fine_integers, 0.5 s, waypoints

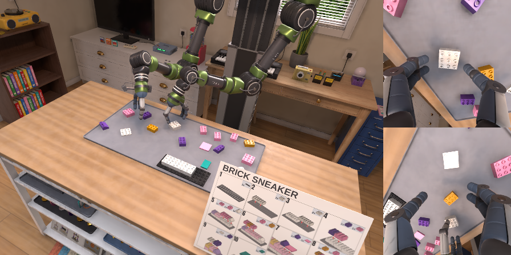R 590 -311 990, 16 -5 -99, -71 -70 -8, 77, tips 0 -48 145, 12 46 147, -12 46 147. L 469 -178 923, -3 1 -100, 88 -48 -3, 66, tips 0 41 146, 12 -43 147, -12 -43 147. Base. Camera 1371 286 1662, -73 -30 -61, -43 90 8
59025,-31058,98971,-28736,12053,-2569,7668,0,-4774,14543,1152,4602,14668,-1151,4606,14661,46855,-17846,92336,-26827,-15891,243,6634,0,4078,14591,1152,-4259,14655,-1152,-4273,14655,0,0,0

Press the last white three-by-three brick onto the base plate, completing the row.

59030,-31064,98964,-28738,12053,-2567,7753,0,-4798,14542,1151,4634,14668,-1151,4639,14661,46934,-18030,88686,-26841,-15776,175,5488,0,3783,14591,1151,-3719,14657,-1152,-3733,14657,0,10,1
